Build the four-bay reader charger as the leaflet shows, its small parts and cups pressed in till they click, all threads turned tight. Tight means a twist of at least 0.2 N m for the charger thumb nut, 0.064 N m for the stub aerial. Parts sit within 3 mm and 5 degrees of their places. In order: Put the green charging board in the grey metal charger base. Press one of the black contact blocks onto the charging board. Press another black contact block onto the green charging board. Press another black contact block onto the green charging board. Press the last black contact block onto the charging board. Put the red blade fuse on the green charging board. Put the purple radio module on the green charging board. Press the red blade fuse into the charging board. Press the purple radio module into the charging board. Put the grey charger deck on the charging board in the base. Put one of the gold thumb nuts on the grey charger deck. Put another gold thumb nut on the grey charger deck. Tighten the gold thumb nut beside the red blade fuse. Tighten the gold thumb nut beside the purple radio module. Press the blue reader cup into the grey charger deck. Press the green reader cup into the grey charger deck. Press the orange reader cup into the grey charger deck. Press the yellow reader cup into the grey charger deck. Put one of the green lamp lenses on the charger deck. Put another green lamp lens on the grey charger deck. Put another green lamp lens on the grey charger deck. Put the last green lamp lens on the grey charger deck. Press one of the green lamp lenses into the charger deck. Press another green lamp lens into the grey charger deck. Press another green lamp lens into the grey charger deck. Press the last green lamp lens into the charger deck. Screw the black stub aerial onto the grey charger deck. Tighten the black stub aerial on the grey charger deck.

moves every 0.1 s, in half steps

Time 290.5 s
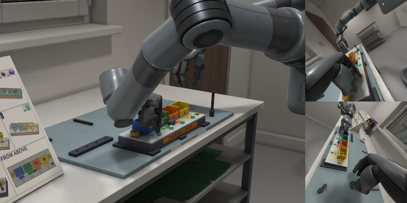C515 R530595651499600500417500445026t517526623i525568625m506568624r487540567e633526680 L502609566520594529462535415000t524456581i523454623m506456575r487460567e518526470

L500528500i500497501
L499528497i500497501
Li500497501
Li500496502
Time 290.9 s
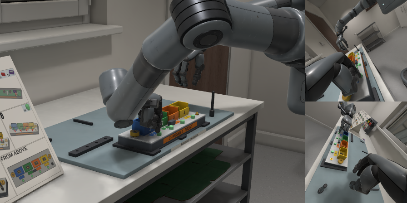C515 R530595651499600500417500445026t517526623i525568625m506568624r487540567e633526680 L501609566520593529462535415000t524456581i523454623m506456575r487460567e518527470

hold
L500530500i500497501
L500532500i500498501
L500536500
L500540500
